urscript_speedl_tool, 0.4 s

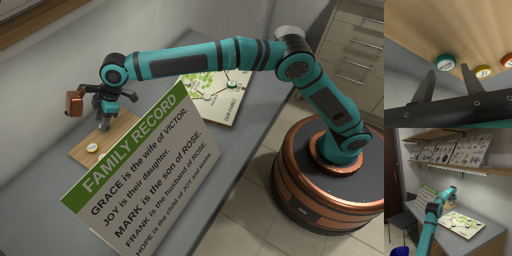R -339 723 588, -42 88 -22, 46 0 -89, 49. Base. Camera 763, -2 79 61, 100 2 0

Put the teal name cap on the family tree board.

speedl(in_tool([0.010, 0.001, 0.013, 0.00, 0.00, 0.00]), a=5)
rq_move(142)
set_base([0.000, 0.000, 0.000])
